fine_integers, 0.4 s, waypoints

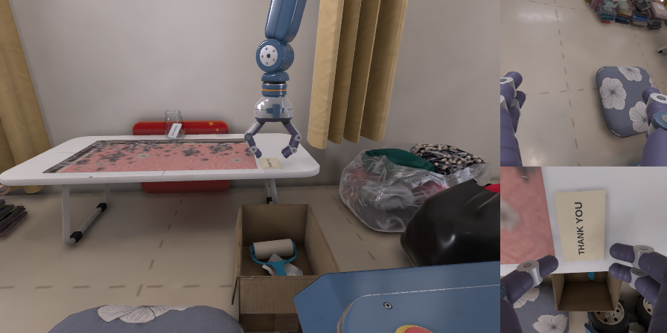R 281 -591 285, 0 1 -100, -100 0 0, 53, tips 0 -36 138, 12 34 137, -12 34 137. L 523 237 418, 66 -39 -64, -29 -92 27, 126, tips 0 75 145, 12 -74 147, -12 -74 147. Camera 393 57 504, -8 -93 -36, -100 8 0
28124,-59080,28460,-22175,22210,112,5271,0,-3558,13787,1152,3418,13693,-1151,3428,13679,52298,23749,41823,25411,-2271,10841,12610,0,7514,14544,1151,-7410,14653,-1151,-7410,14653

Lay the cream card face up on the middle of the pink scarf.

28255,-59208,25600,-22283,22326,64,5790,0,-3710,13503,1151,3615,13610,-1152,3618,13597,52297,23741,41824,25409,-2276,10853,12610,0,7514,14544,1152,-7410,14653,-1151,-7410,14653
